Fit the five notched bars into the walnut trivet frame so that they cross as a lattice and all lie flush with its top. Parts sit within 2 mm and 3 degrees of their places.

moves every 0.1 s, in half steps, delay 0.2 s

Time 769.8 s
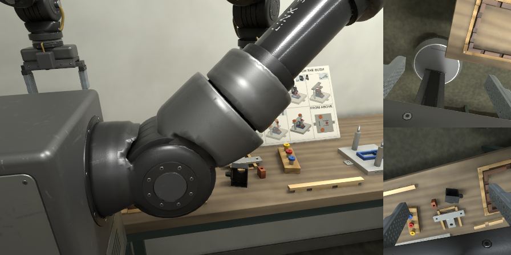C524 R533560399500600500400500490110e560483343 L419552415500600500600500510110e368472372

hold
R500496500 L500496500
R500486500e500486500 L500486500e500486500
R500472500e500472500 L500472500e500472500
R500456500e500458500 L498456498e500458500
R498446498e496452497 L498446498e501452496
R498444500e496448497 L500444500e501450494
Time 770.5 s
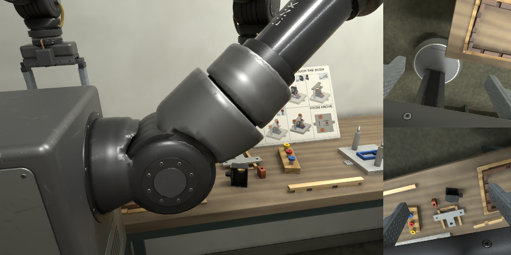C524 R533557400500600500400500491110e560480343 L419550415500600500600500510110e368470372

R498446500e496448497 L500446500e503450496
R500452500e500452500 L500452500e500452498
R500452500e500454500 L500452500e500452500
R500456500e502456500 L500456500e500454502
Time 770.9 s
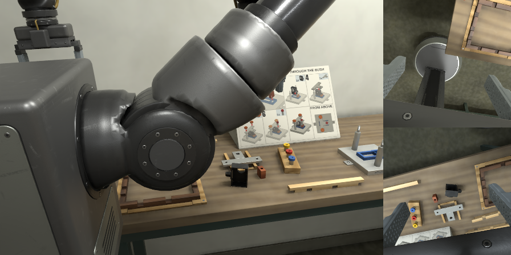C524 R533547399500600500400500490110e560471342 L419539415500600500600500510110e368461371

R500452500e500452500 L500452500e500454500
R500454498e500454500 L498454500e500454500
R500454500e500454500 L498454500e500454500
R498456500e500454500 L498456500e500454500
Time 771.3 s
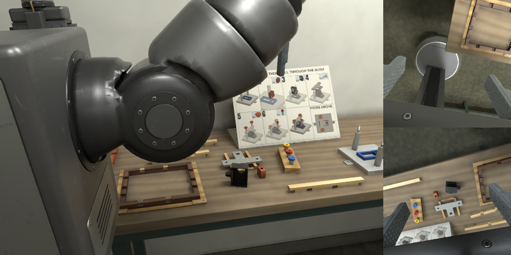C524 R533539399500600500400500490110e560462342 L419532415500600500600500510110e368452372

R498456500e502454500 L500456500e500454502
R500454500e502452500 L500454500e500452502
R500456500e504454503 L500458500e499454504
R500466500e506462503 L500468500e497460508
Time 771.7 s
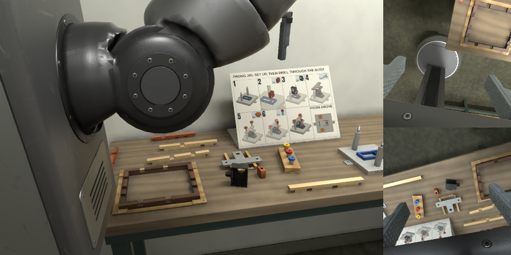C524 R533529399500600500400500491110e560453342 L418522415500600500600500510110e368443371

L500482500e497476506
R500494500
hold
L500498500
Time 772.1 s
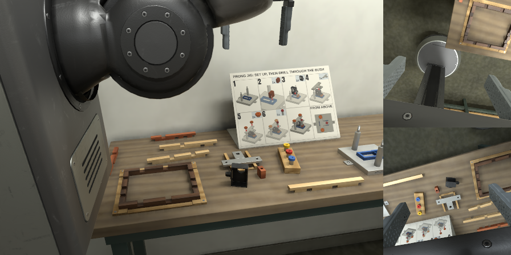C524 R533523399500600500400500490110e561446343 L419515415500600500600500510110e368435373

hold
hold
B501500502
B503500513
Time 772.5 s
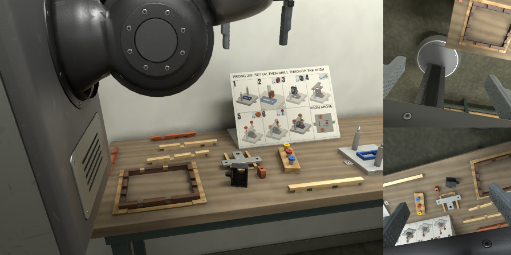C524 R533523399500600500400500490110e561446343 L419515415500600500600500510110e368435372

B507500530
R495500503 L495500503 B512501548
R491500507 L491502505 B516501561
B516501565
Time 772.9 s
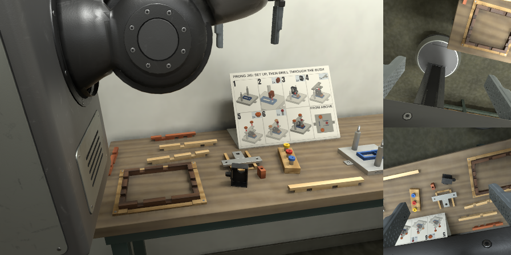C524 R528523406500600501401500485110e559446349 L413515415500600500599500515110e365435371

B515501561
B513501552
B509500536
B504500517
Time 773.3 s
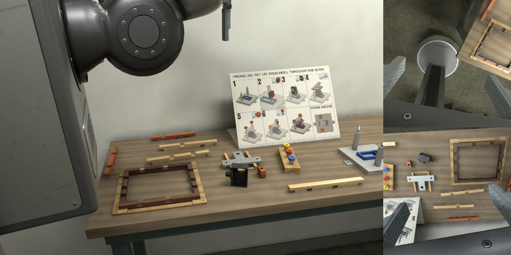C524 R504523430500600500405500468110e547446378 L390516419500600500595500532110e352435365

R509498495
L506498499
R504500499 L504498501
hold
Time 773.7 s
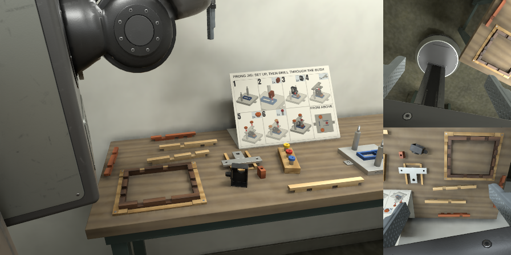C524 R499522434500600500407500463110e541446388 L385515417500600500593500537110e348435363

hold
hold
hold
hold
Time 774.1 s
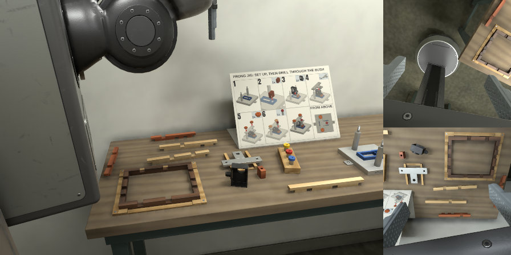C524 R499523434500600500407500464110e542446387 L385515418500600500593500537110e348435363

hold
hold
hold
R500500500
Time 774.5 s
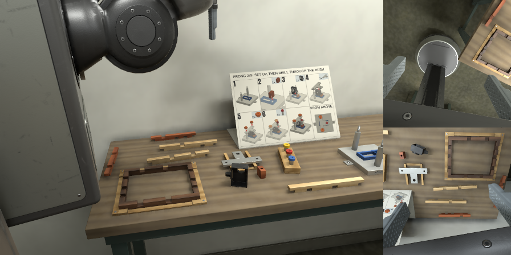C524 R500523434500600500407500464110e542446387 L386515418500600500593500537110e348435363

R506502501500500502500
R514504502501502504500
R522506504503502507500e523516486
R530510505503502509500e530520481
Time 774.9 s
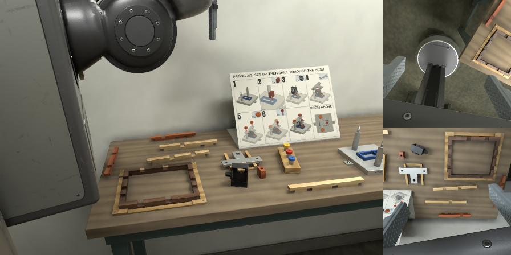C524 R500523434499600500407499464110e542446387 L385515418500600500593500537110e348435363

R535516506502502511500e536528478
R541522507502504513500e544538477
R545530508504502515500e549548476
R547536508503502517500e553556476
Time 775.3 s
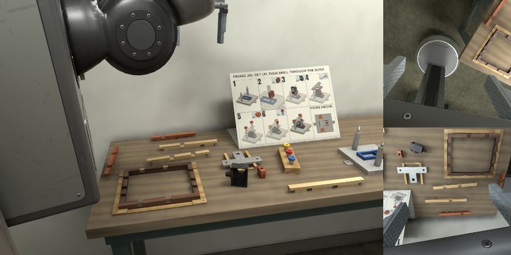C524 R506525435493600502407494465110e547450384 L385515418500600500593500537110e348435363

R545548508503500519500e555568477
R541558509503498521500e552574480
R535568508503494521500e549584488
R525576510505492521500e546594494
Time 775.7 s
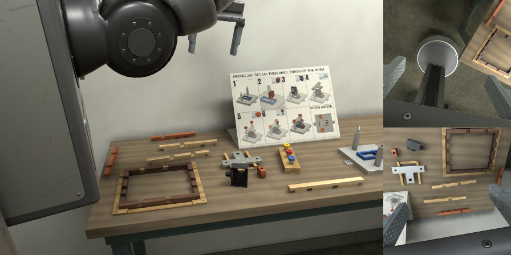C524 R515533437481598504408484466110e557461380 L385515418500600500593500537110e348435363

R512586510503488521500e540602503
R498594514503484521500e530604513
R483602515503480519500e520606526
R467604517503476519500e510604534
